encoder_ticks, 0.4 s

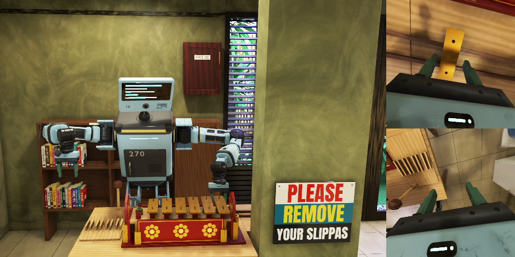R joints 137 64 -102 104 -80 94 -140, 480 -368 1013, 0 0 -100, 0 -100 0, 70. L joints 106 86 -106 120 66 -57 39, 407 428 803, 24 -1 -97, -5 -100 0, 62. Torso joints 409. Base. Camera 2189 156 1538, -98 7 -17, 7 100 1
3604,2780,885,3235,1137,3117,452,70,3257,3021,848,3419,2802,1395,2494,62,409,0,0,2048

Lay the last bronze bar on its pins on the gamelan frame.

3618,2780,893,3235,1143,3129,453,70,3234,3006,838,3400,2775,1429,2508,62,402,0,0,2048
